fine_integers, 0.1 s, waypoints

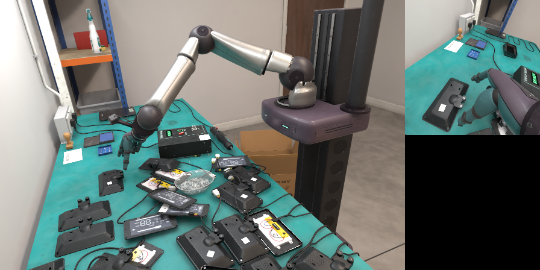R 679 -156 79, 42 1 -91, 3 -100 0, 95, tips 15 -9 124, 23 99 126, 6 102 126, -10 41 66, -22 39 59. Camera 674 771 554, -29 -86 -41, -94 34 -7
67859,-15571,7924,-30616,-503,-6743,9453,1525,-914,12399,2329,9894,12644,618,10185,12551,-1003,4054,6566,-2168,3894,5911

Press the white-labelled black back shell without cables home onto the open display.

68389,-15376,6734,-30615,-507,-6741,7993,1518,-59,12472,2344,9248,12574,620,9370,12551,-1007,4061,6522,-2144,3886,5907
